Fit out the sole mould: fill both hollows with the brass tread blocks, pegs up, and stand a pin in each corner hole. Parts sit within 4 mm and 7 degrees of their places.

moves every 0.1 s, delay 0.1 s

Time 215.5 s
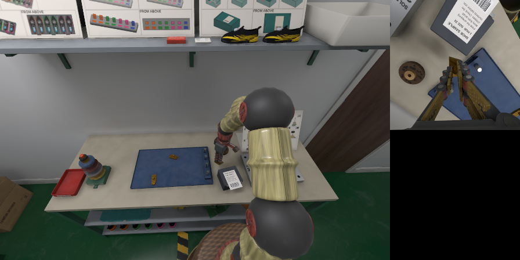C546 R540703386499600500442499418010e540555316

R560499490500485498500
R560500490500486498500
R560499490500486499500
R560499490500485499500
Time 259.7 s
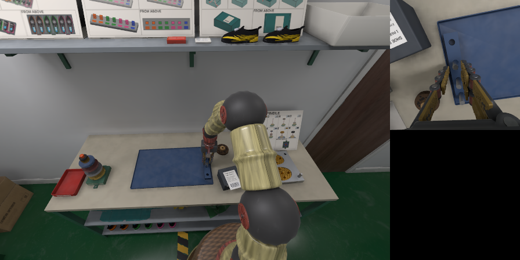C546 R520713390500600500400500507027e530562324

R499509499
R500516499
R500518499
R501515499
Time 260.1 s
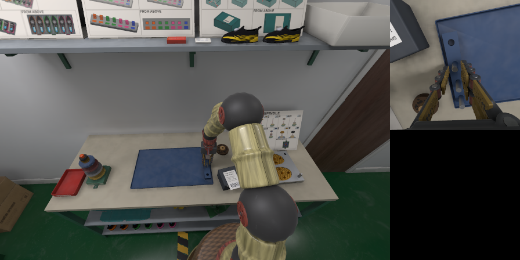C546 R519718390500600500400500507027e529564326

R501509499500500500481
R501504499
hold
hold
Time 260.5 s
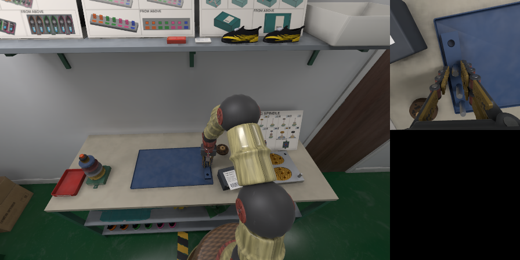C546 R519722390500600499400500507027e529568329

hold
hold
R500497499
R500489499
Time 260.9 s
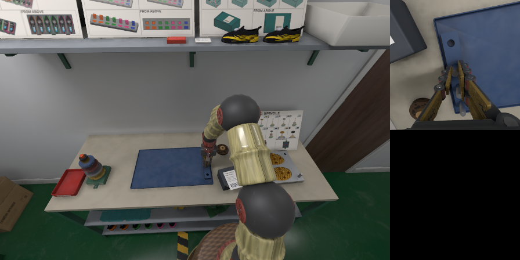C546 R519722390500600500400500507015e529568329

R500478499
R501465500
R501457499500500500504
R503454500
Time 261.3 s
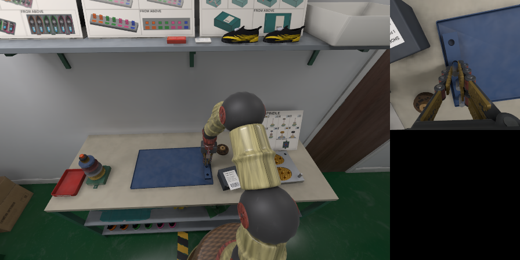C546 R519713390500600500400500507014e529563325

R507459501
R522472504
R538486506
R550495507
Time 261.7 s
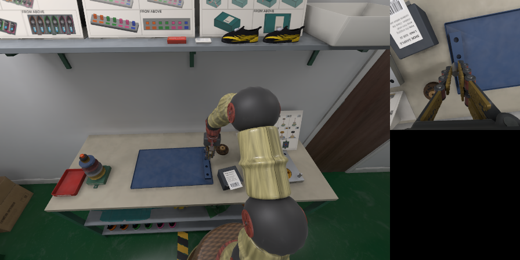C546 R525699391500600500400500507014e533555318

R555498509
R556498508
R555498508
R555497508
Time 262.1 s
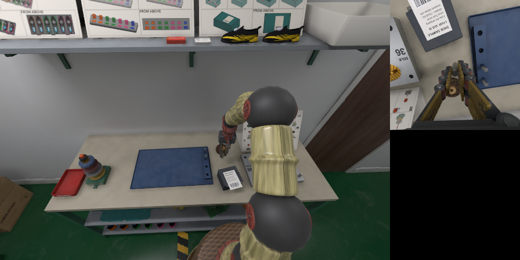C546 R547698394499600499400499507014e542556319

R555498508
R555499509
R554499509
R554498509501501499500
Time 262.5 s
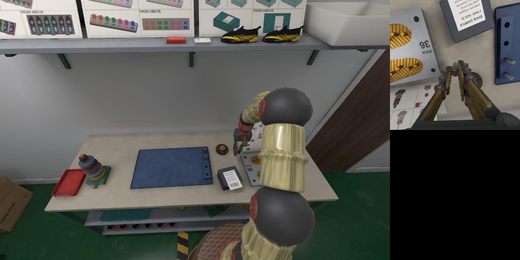C546 R569699398499600499400499507014e552558321

R555497509
R555498507
R554498508
R554498508
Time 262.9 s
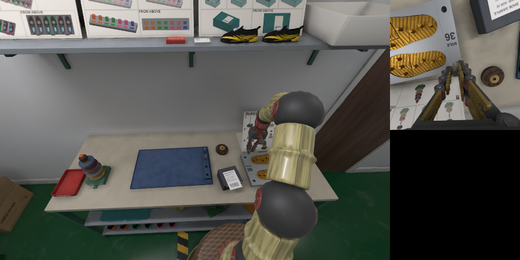C546 R592699402499600500400499508014e563562324

R554498509
R554498508
R554498508
R554498508
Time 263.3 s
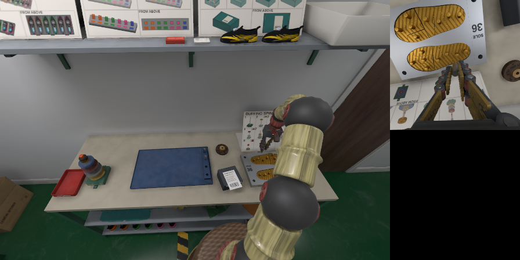C546 R614699405499600500400499508014e574569327

R554498508500501499500
R555498509
R554499508
R554505508
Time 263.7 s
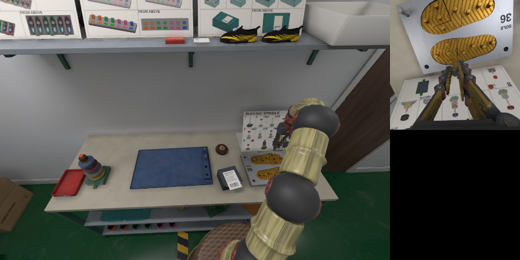C546 R636699409500600499400500509014e585577330

R553512508
R546523507
R536529505
R521525502501500499500
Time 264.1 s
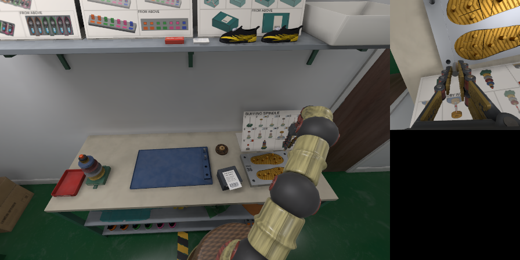C546 R656706412499600499400499509014e597592334

R509515501
R501504500
hold
hold
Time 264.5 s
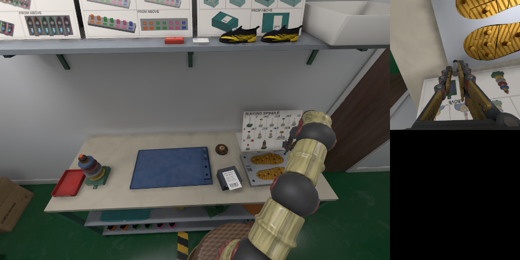C546 R660712413500600500400500509014e601600336

hold
hold
hold
R498497498
hold
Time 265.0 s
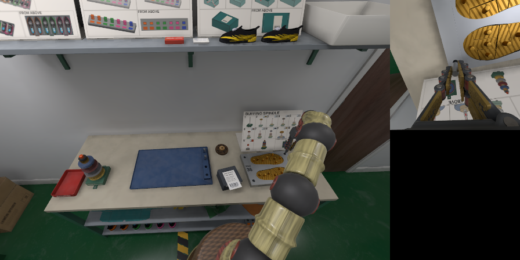C546 R660712413500600500400500509014e601601336

R498497498
hold
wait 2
R499500498
R500503497
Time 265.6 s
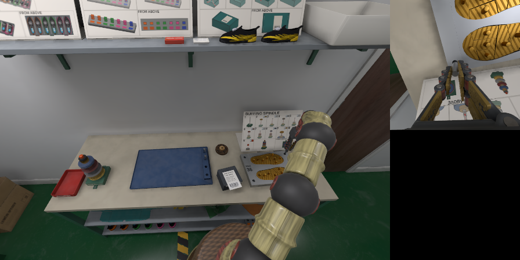C546 R660712413500600500400500509014e601600336

R500505497
R500504498
R499504499
R498504499
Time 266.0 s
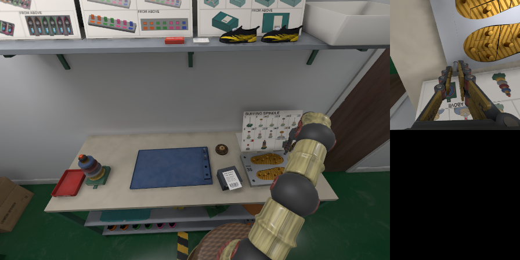C546 R660715412500600500400500509014e601601336

R498506499
R499507498
R499508498
R499507498
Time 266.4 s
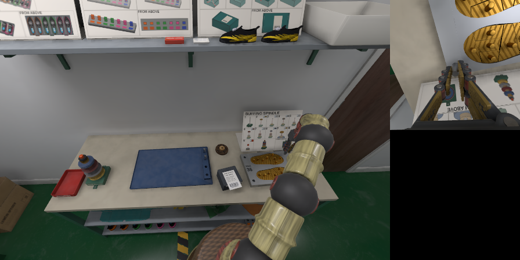C546 R660718412500600500400500509014e601603337

R499506499
R499504498
R499501498
hold
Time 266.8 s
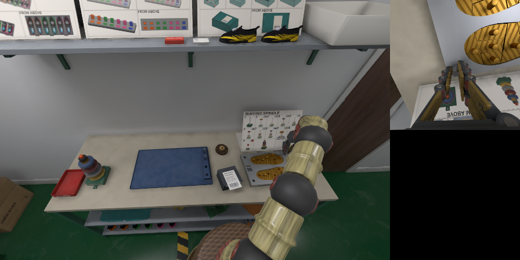C546 R660721412500600500400500509014e602605337

hold
hold
R499499498500500500513
R499500498
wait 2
R500498499
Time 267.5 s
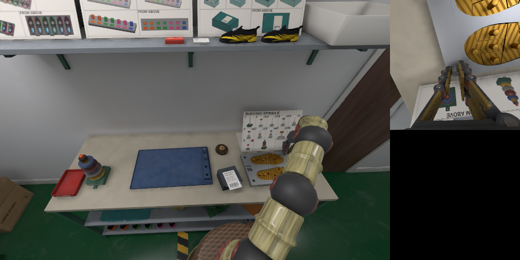C546 R660722412500600500400500509018e602605337

R500495499
R499486499
R498476499
R496466499
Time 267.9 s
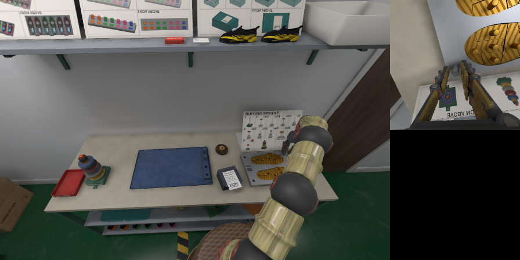C546 R660721412500600500400500509027e602605337

R490464498
R473474497
R456488496
R444497495
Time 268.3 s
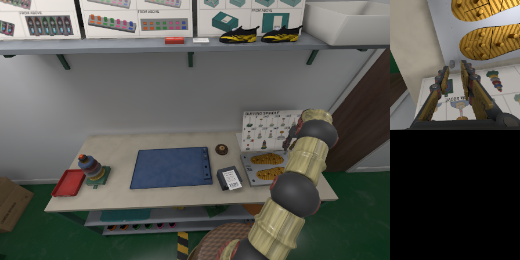C546 R656708412500600500400500509027e597594335

R442497495
R441497494
R442497495
R442498495
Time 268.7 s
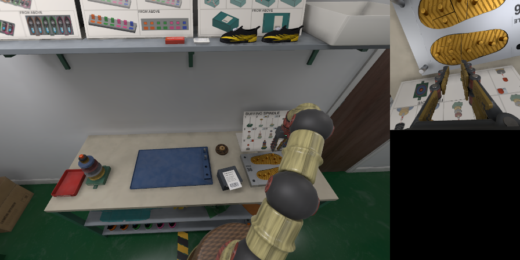C546 R633708411501600500400501509027e586583334

R441499495
R441498495
R441498495
R441497495
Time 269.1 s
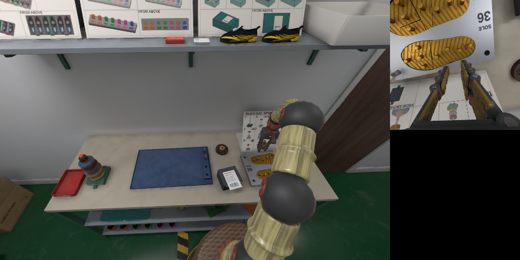C546 R609708410501600500400501509027e574575332

R441498494
R442498495500499501500
R442498495
R442498495
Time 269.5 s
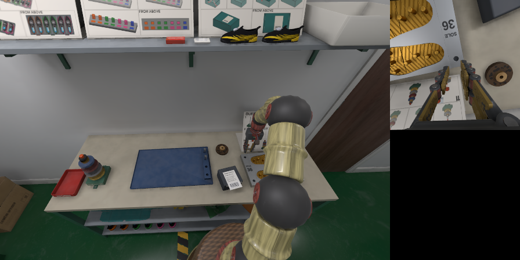C546 R586708408501600500400501509027e562570331

R442498496
R441499495
R441498495
R442498495
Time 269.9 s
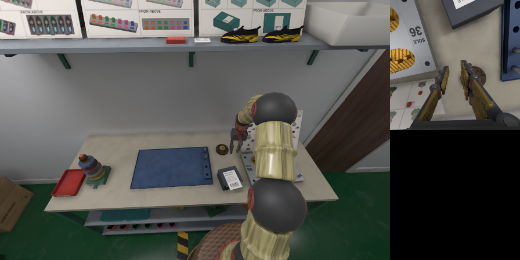C546 R562708407501600500400501508027e551567330

R442497495
R442498495
R442499495
R445501496
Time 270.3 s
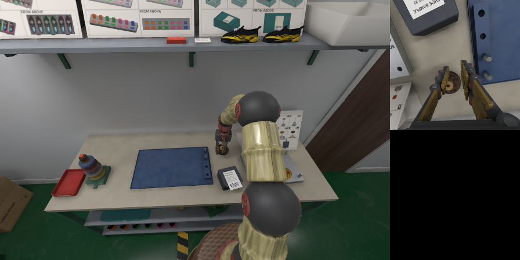C546 R539708406501600500400501508027e539565329

R451504496
R467509497
R484513498
R497510499
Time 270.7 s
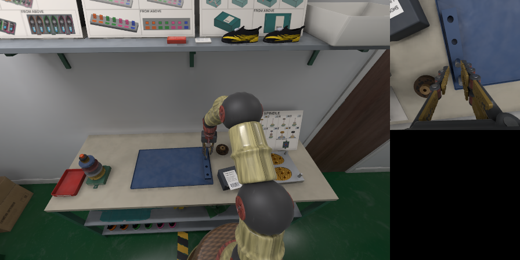C546 R520710405501600500400501508027e530567330

Re498503511
hold
hold
hold
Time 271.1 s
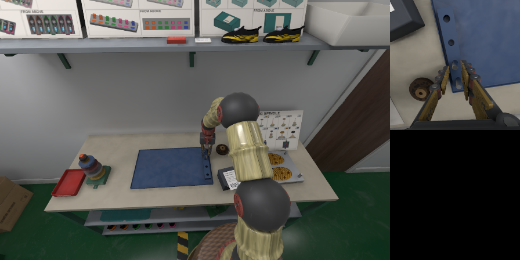C546 R518713405500600500400500508027e529568331

hold
R500499499
R501499499
hold
R501499499
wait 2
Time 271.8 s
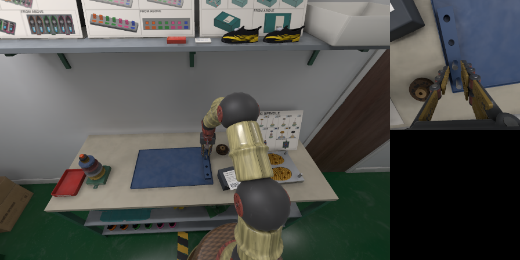C546 R519713405500600500400500508027e529568332

hold
R501503500
R500508500
R500515500
R500518500
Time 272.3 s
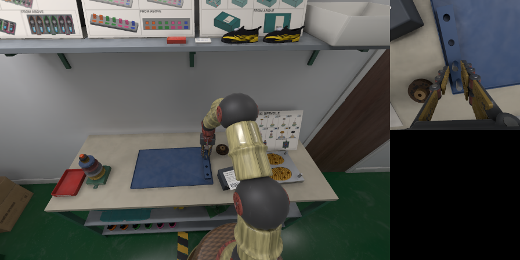C546 R518716405500600500400500508027e529569333

R501516499
R501509499500500500482
R500503499
R500501498
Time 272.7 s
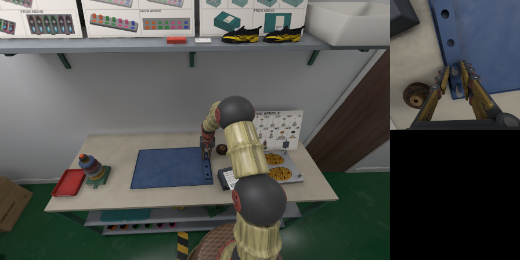C546 R519722405500600500400500508027e529573336

hold
hold
hold
R501497500
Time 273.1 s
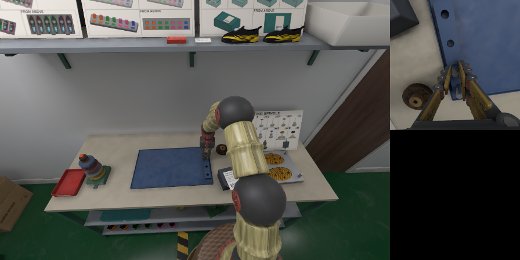C546 R518722405500600500400500508015e528573336

R501488500
R500477499
R500464499500500500494
R502456498500500500504
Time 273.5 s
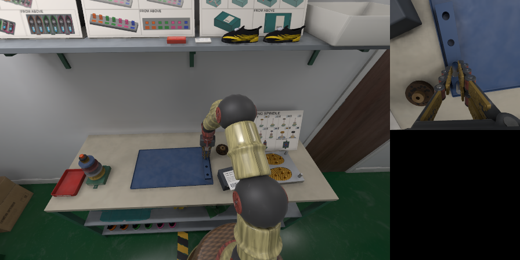C546 R518717404500600500400500508014e529571334

R510454494
R521459487
R535472480
R545486475
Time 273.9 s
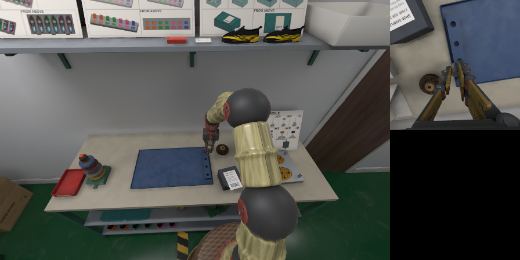C546 R524700401500600500400500508014e532561325

R550496472
R550498472
R549498471
R549498471500501499500
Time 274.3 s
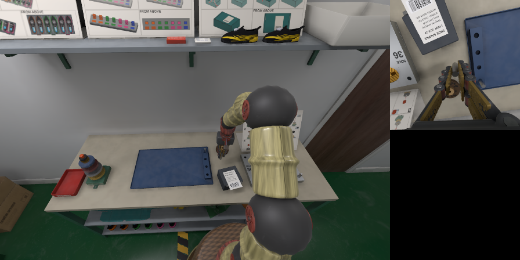C546 R543698391499600500400499508014e541555317

R549498472
R549499471
R549499472
R549499471
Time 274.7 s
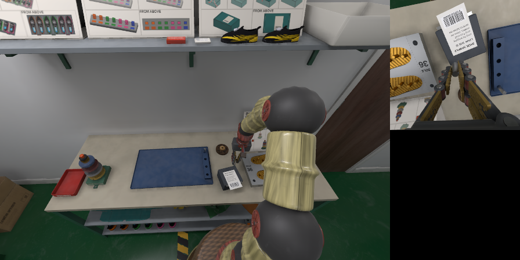C546 R563698380499600500400499509014e549551311

R548498472
R547499472
R543505475500501499500
R537513477
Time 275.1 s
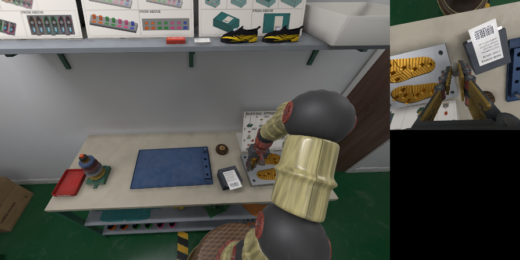C546 R583698369499600501400499509014e557550305

R525524484
R514529492
R504525497
R500516498
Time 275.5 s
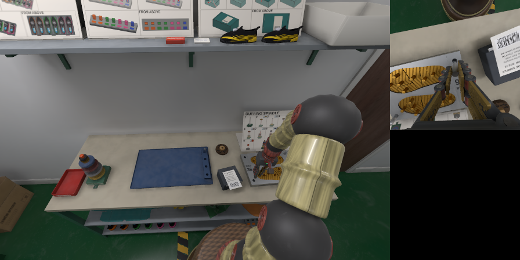C546 R592709364499600500401499510014e564554307

R499506499
hold
hold
hold
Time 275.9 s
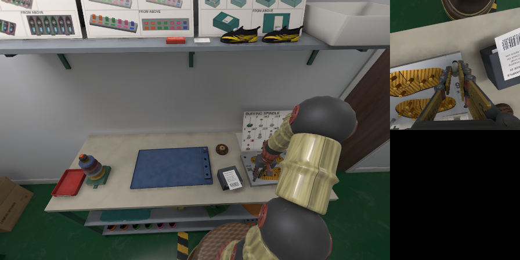C546 R592712363500600500401500510014e566556310

hold
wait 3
R499501499
R500504499
R500506499
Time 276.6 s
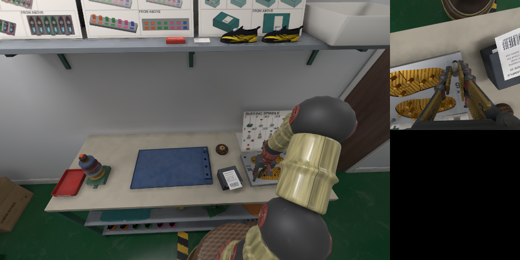C546 R592712363500600500401500510014e566556310

R500505499
R499505498
R499505498
R499506498
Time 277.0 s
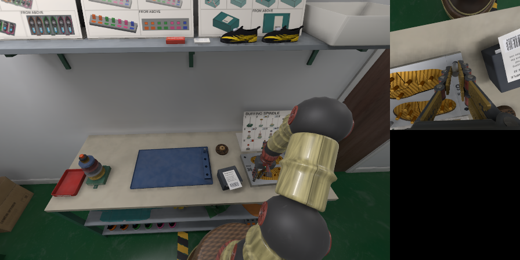C546 R592715363500600500401500510014e567558312

R499507499
R499508499
R500507499
R500506499
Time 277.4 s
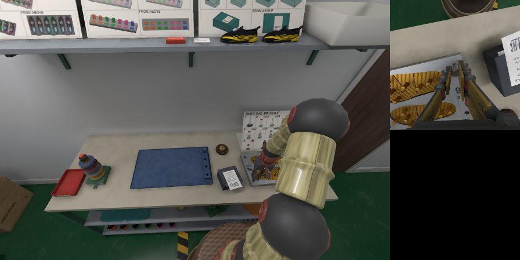C546 R592719363500600500401500510014e568560314

R500504499
R499502499
hold
hold
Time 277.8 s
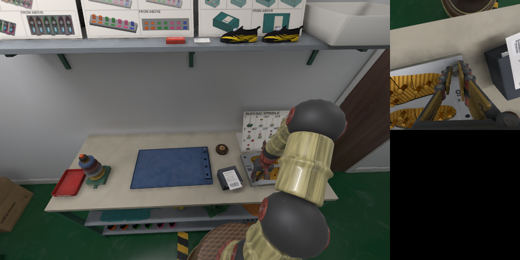C546 R592722363500600500401500510014e569562315

R499500499500500500513
hold
hold
hold
hold
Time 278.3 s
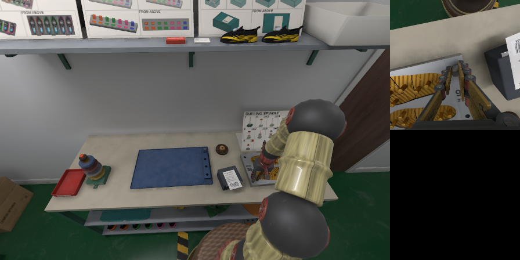C546 R592722364500600500401500510016e568562316

R500497499
R500489498
R499479498
R497468501
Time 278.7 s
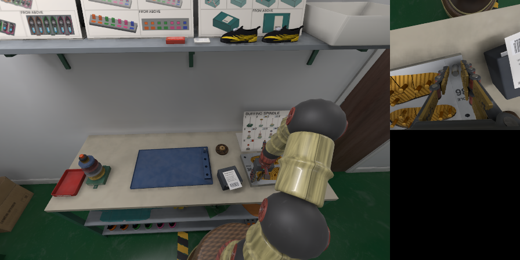C546 R592720363500600500401500510027e568561314

R492464504
R481473513
R469486522
R460496530
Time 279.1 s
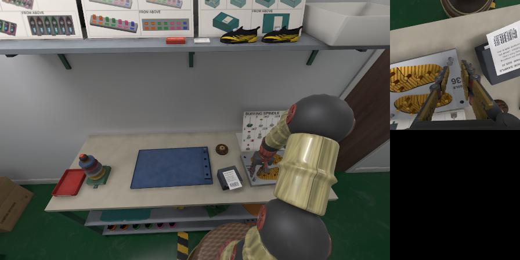C546 R587708367500600500401500510027e563555310

R457498532
R456499531
R457498531
R456498530
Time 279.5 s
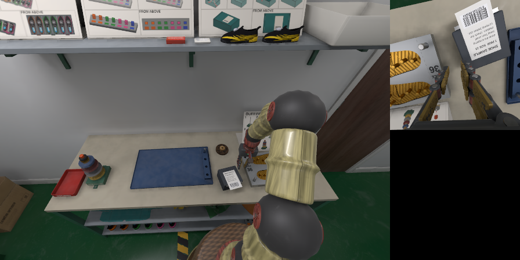C546 R570708380501600499401501510027e555556315

R456498531
R456499532500499501500
R456499532
R456499532
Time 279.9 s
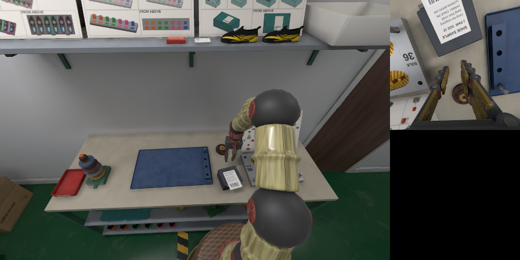C546 R553708393501600499400501509027e547560323

R456498532
R456499531
R456499532
R457505531
